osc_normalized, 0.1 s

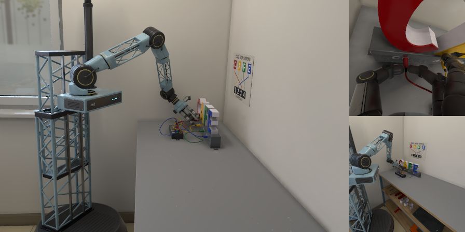R 506 654 49, 73 13 -67, 42 -86 29, 6, tips 0 -18 159, 30 94 176, 0 11 162, -30 95 176. Base. Camera 1334 -1478 630, -41 88 -24, 90 43 4

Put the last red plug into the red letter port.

[-0.010, -0.004, 0.000, 0.000, 0.000, 0.000, 1.00, 0.000, -0.041, 0.029, 0.000, 0.000, 0.000, 0.000, 0.062, 0.050, 0.000, 0.000, 0.000, 0.000, 0.000, 0.000]
